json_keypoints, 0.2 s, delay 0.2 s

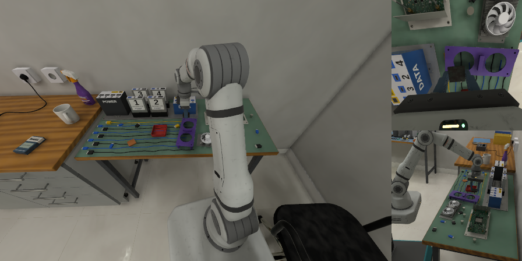R 600 40 102, 1 -1 -100, -98 21 -1, 39. Camera 2 131 590, 67 -17 -72, -24 -97 0
{"arm": {"points": [599.1, 40.8, 221.9, 629.1, 33.9, 102.2, 571.3, 46.3, 101.6]}}

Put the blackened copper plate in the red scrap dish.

{"arm": {"points": [593.0, 140.2, 213.6, 604.1, 137.9, 93.7, 583.9, 142.3, 93.5]}}
